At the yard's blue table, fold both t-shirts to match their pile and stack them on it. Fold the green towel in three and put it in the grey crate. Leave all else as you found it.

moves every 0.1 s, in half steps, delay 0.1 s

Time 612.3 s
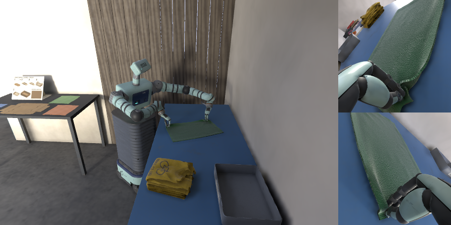C525 R493707628499600501578501438002t510531604i518543605m504547605e437656578 L584707653499600502528498596000t511464603i518461603m503452606e542657726

Rt503484501i499519499m500513500 Lt502520501i500483501m501486498
Rt501493500i500508499m500506500 Lt500509500i499485500m501491498
Rt500498500i500502499m500501500 Lt500502499i499488499m501494498
Ri500499500 Lt500499500i499490500m501498499
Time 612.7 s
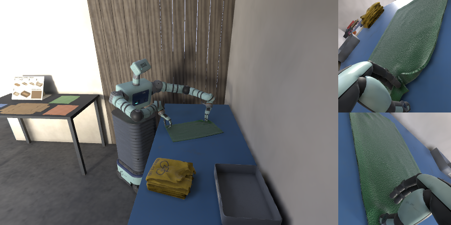C525 R493707628499600501578501438032t513517604i518562605m503562605e437656578 L584707653499600502528498596033t513483604i518441605m504435605e542657726

Li500493500
Rt500501500 Lm501505500
Lm500507500
Li500496501m500508500
Lm500509500
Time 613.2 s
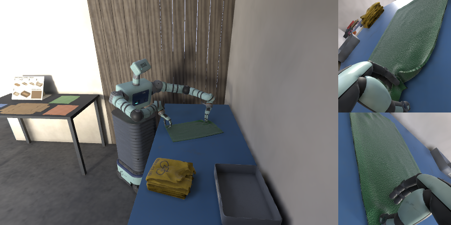C525 R493707628499600501578501438030t513518604i518561605m503561605e436656578 L584707653499600502528498596035t513482604i518437604m504433605e542657726

Li500497501m500509499
Li500498501
Li499499501m501507499
hold
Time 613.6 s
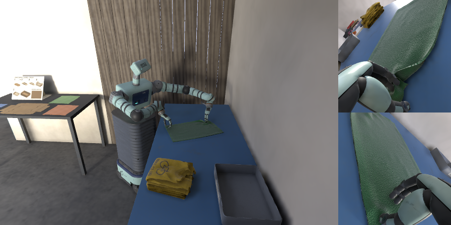C525 R493707628499600501578501438030t513518604i518561605m503561605e436656578 L584707653499600502528498596032t513482604i518437605m503439605e542657726

Li499499500
Li500499500
hold
hold
Lm500502499
Li499499500
Lm500501499
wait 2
R495496503 L500496506
R493496504 L505496514m501500500
R491494504 L508496523
